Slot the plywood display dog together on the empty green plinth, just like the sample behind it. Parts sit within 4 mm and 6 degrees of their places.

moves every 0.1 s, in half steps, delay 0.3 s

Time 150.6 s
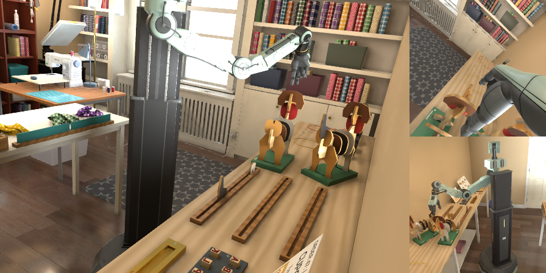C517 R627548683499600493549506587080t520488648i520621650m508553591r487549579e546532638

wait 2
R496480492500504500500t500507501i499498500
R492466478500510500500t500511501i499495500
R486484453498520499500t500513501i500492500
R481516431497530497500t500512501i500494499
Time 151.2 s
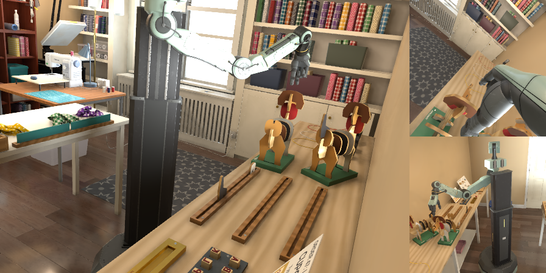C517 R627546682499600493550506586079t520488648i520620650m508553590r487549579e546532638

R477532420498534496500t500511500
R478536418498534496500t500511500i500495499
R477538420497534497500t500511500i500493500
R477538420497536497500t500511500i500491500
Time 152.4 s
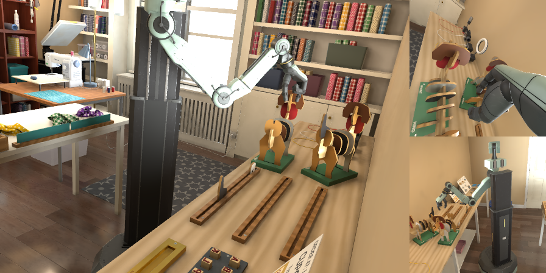C517 R611564636500599489595503530023t520528649i520587650m508553590r487549579e525568621

R446552452494534501500t500501500i500498500m500499500
R445554453494536501500t500503499i500495499m500500499
R443556456493536499500t501514497i502485496m500500497r500500497
R441556458494536501500t500501500i500499500m500501500r500500501
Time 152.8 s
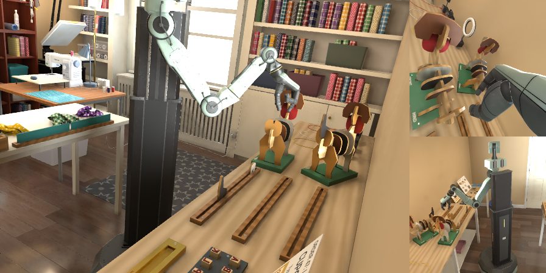C517 R601575624498599486600502504016t519531649i520581650m508552590r487549579e513579619

R441556458494536501500t500503500i500497500m500501500r500499500
R441556458494534501500t500494502i499508502m500500502r500500502
R441558458494534501500t500497501
R444562458494534501500
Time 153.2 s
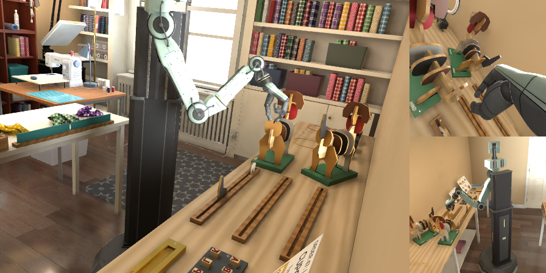C517 R588587614495599484597501476007t520537648i521575649m508553588r487548579e498588618

R452570464494530501500
R460578470496524499500
R471584479496518499500
R482586488497512500500
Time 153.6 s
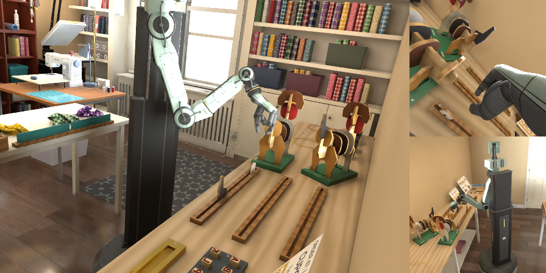C517 R576600605491598483588500453012t520534649i521579650m508552589r487549580e483593616

R491586495
R497580497
R498564499
R500544500
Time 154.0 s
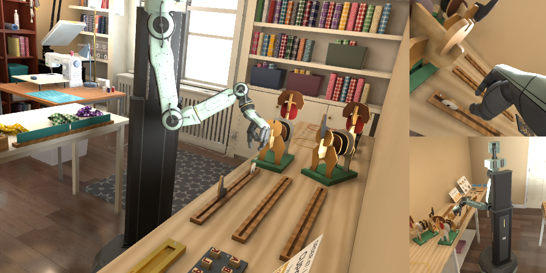C517 R571619601489598482583499444012t520534649i521579650m508552589r487549580e471596615

R500522500
hold
R500500500
hold
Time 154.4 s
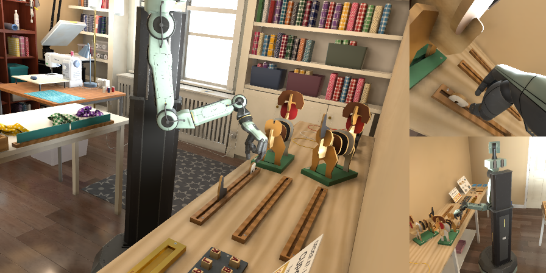C517 R571630601489598482583499444012t520534649i521579650m508552589r487549580e467597615

R500502500t500502500i500499500
R500518500t500506500i500496500
R500536500
R500542500t500505500i500496500
R500538500t500504500i501496500
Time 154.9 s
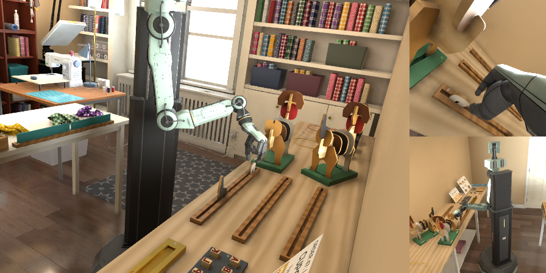C517 R571631601490598482583499445010t520536649i521578650m508552589r487549580e467597615

R500522500t500504500i501496500
Rt499504500i500496500
Rt500504500i500496500
Rt500504500i500496500
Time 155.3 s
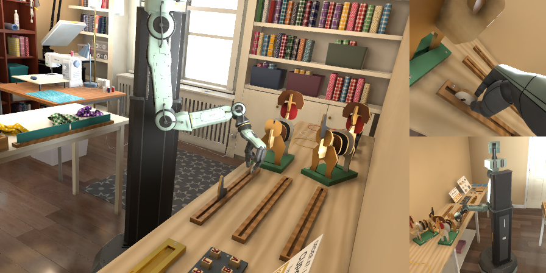C517 R571639601489598482583499445001t520542649i522572650m508552589r487549580e466597614

Rt500501500i500497500
Rt501505498i501495498m500500499r500500499
Rt501511496i502490496m500500496r500500496
Rt502516494i503486494
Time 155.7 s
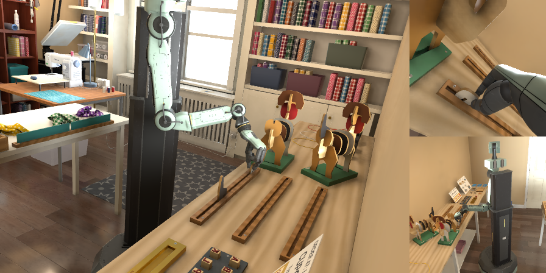C517 R571639601490598482583499445000t519544649i521570651m508552589r487549580e465597614

Rt501515495i502487495m500500496r500500496
Rm500500496r500500497
R500496500m500500496r500500497
R500474500m500500496r500500497
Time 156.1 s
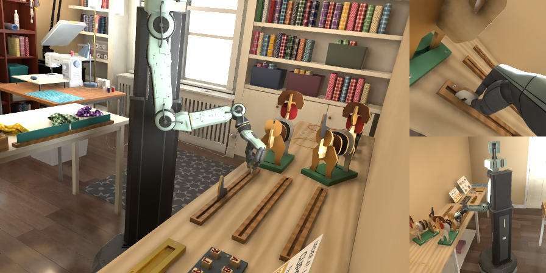C517 R571639601490598482583499445000t520546648i522568649m508552585r487549576e465597614

R503448500498498499500m500500496r500501497
R507424503500488497500
R512408510500480497500t502514495m500500496r500501497
R518400512497472497500
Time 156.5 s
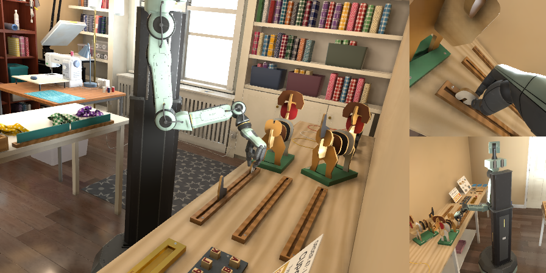C517 R572633601490598481584498445000t519546648i522568649m508553581r487549572e466597614

R521400512497468497500m500501497r500501497
R523400513498468496500
R524398514498468496500
R523400519500466497500
